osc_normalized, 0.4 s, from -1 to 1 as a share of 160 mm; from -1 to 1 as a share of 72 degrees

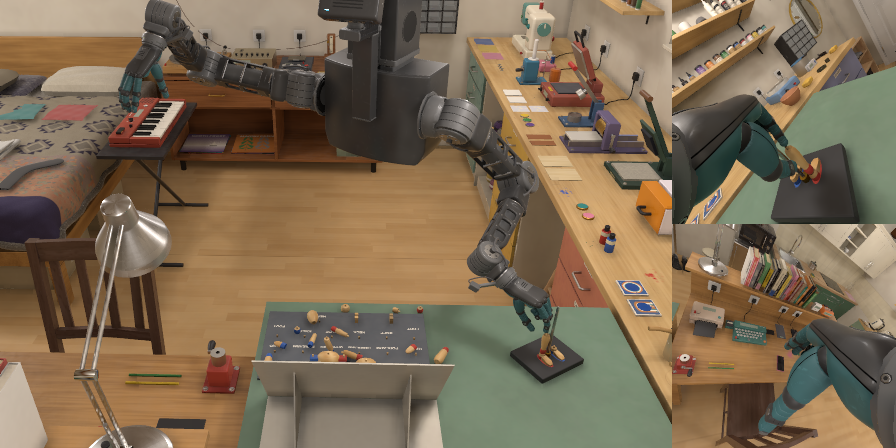R 478 -434 610, 0 0 -100, 100 0 0, 96, tips 15 -12 123, 21 106 124, 4 106 125, -13 107 122. L 223 594 114, -1 42 -91, -16 -90 -41, 13, tips 15 -27 124, 15 -66 126, 7 -44 74, -10 -40 66. Base. Camera 1551 800 1186, -73 -45 -52, -52 85 0

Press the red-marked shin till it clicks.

[0.000, 0.000, 0.000, 0.000, 0.000, 0.000, -1.00, 0.000, 0.000, 0.000, 0.000, 0.000, 0.000, 0.000, 0.000, 0.000, 0.000, 0.000, 0.000, 0.001, 0.000, -0.019, 0.000, 0.000, 0.000, 0.73, 0.000, 0.000, 0.000, 0.000, 0.000, 0.000, 0.000, 0.000, 0.000, 0.000, 0.000, 0.000, 0.000, 0.000, 0.000]
